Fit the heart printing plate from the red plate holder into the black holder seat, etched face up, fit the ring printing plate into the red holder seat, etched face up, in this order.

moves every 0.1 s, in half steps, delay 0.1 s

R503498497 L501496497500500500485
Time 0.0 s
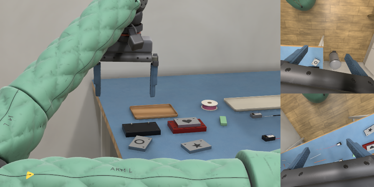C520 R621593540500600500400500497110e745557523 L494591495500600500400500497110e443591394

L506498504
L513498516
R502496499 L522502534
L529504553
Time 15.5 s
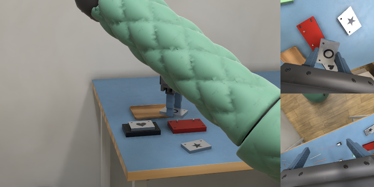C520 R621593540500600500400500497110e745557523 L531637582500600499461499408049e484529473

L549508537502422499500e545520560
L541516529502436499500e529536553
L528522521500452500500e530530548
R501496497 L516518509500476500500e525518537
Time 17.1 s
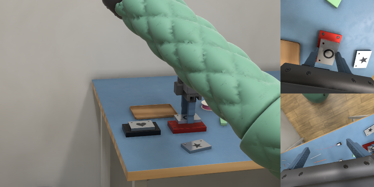C520 R621593540500600500400500497110e744557523 L542646591500600500521500402049e496531487

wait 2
L501500497501498502500
L501504497
L503502497
L503500497
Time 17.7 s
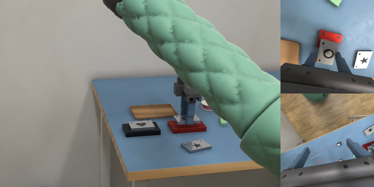C520 R621593540500600500400500497110e744557523 L541647591500600500522500402049e496531487

L504498499
L504500499
L504502499
L503502497
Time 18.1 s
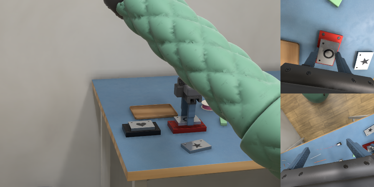C520 R621593540500600500400500497110e744557523 L542648591499600500522501402049e497531488

L501502497
L501502497
L501500497
hold
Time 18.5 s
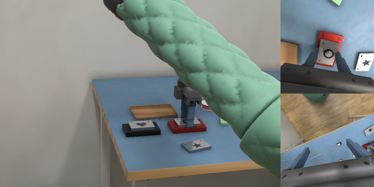C520 R621593540500600500400500497110e744557523 L542650591499600500521501402049e497532488

hold
L501500497498500501525
hold
hold
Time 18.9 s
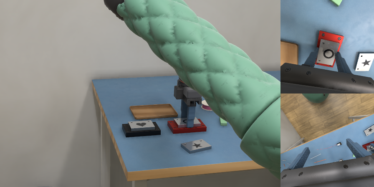C520 R621593540500600500400500497110e744557523 L542650591499600500521500402050e497532488

hold
L501494497
L503482497
L503468497
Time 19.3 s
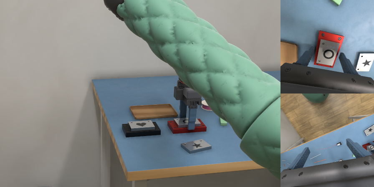C520 R621593540500600500400500497110e744557523 L542650591499600500521500402074e497532489

L503450492
L506434487e487502488
L510418481e476508482
L511410474
